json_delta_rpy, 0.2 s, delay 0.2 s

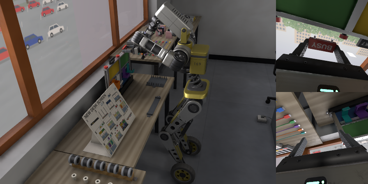R 427 -300 355, 44 0 -90, 5 100 2, 102. L 522 -55 367, 100 5 -7, -6 100 -3, 79. Base. Camera -246 1697 1055, 31 -81 -50, -94 -34 -4

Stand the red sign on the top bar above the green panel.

{"left": {"position": {"x": 7.1, "y": -7.6, "z": -5.3}, "grip": 0.63}}
